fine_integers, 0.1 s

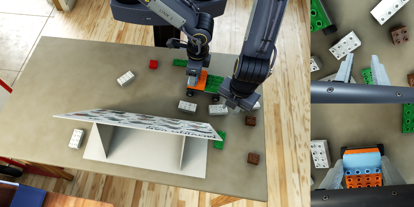R 417 85 77, 1 0 -100, -97 24 -1, 62. L 552 199 73, 0 1 -100, 64 77 1, 30. Base. Camera 895 -20 773, -47 -5 -88, 0 100 -5
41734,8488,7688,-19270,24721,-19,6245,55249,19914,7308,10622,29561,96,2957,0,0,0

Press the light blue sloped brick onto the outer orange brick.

41754,8320,6730,-19300,24775,-36,5156,55290,19925,7288,10624,29568,87,2957,7,9,3
